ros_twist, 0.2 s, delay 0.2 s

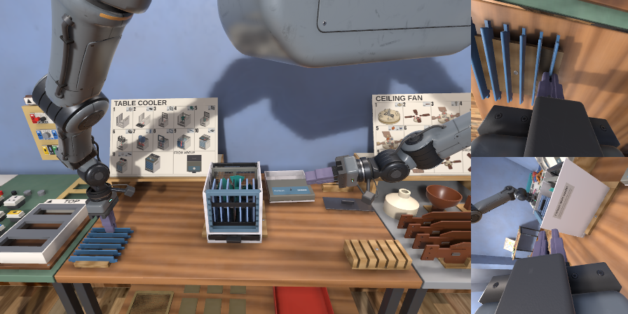R 221 -147 216, 51 82 -25, 36 -47 -80, 10. L 473 427 32, 1 0 -100, 91 -40 0, 3. Base. Camera -309 277 608, 84 -32 -44, -36 -93 -3

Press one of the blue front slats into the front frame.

right_twist: {linear: {x: 0.009, y: 0.018, z: 0.005}, angular: {x: -0.34, y: 0.04, z: 0.09}}
right_gripper: {position: 0.000}
left_twist: {linear: {x: -0.030, y: -0.034, z: 0.083}, angular: {x: -0.08, y: -0.17, z: 0.01}}
left_gripper: {position: 0.000}
cmd_vel: {linear: {x: 0.000, y: 0.000}, angular: {z: 0.00}}
